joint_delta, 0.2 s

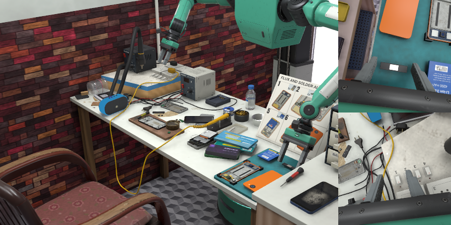R joints 51 84 -76 132 -137 55 58, 466 -373 188, 50 4 -87, 8 -100 -1, 45. L joints 53 90 -103 102 -147 21 68, 421 615 38, 48 10 -87, 21 -98 0, 71. Torso joints 732. Base. Camera 1414 1669 872, -39 -83 -40, -89 45 -4

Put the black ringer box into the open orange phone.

L499498499497495498505500 B500500500
